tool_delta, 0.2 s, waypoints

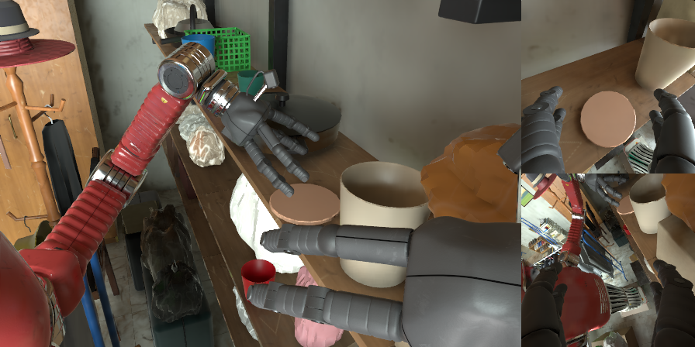R 74 216 210, -35 65 67, 90 42 6, 126, tips 18 -74 147, 18 74 147, -18 74 147, -18 -74 147. L 68 314 610, 79 59 -18, -23 0 -97, 126, tips 18 74 147, 18 -74 147, -18 -74 147, -18 74 147. Camera 1961, 0 49 87, 100 0 0

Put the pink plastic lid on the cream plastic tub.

R500500500 L499500503
